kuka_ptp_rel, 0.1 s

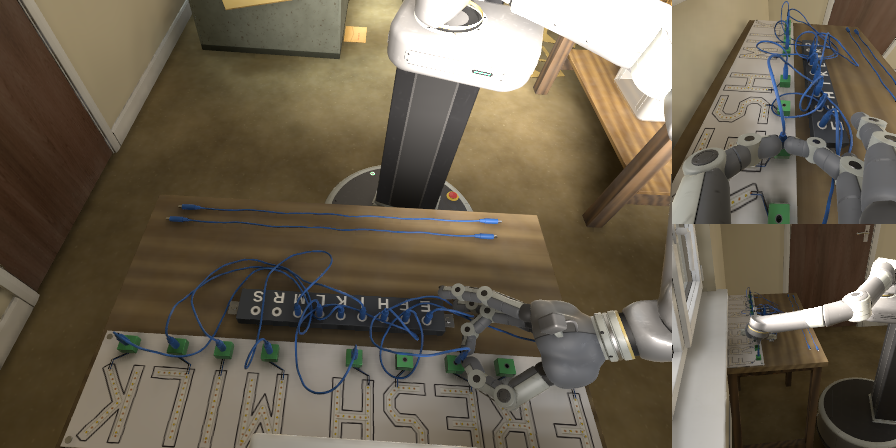R joints -72 92 -74 72 8 79 161, 658 184 57, 24 -77 -59, -95 -30 0, 2, tips 0 -15 159, 30 93 177, 0 10 162, -30 94 176. Torso joints 767. Base. Camera 892 53 645, -54 -19 -82, -35 94 2

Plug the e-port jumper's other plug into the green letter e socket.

PTP_REL {A1 0.01, A2 0.21, A3 0.10, A4 -0.14, A5 0.10, A6 -0.01, A7 0.18}
GRIP(0.0)
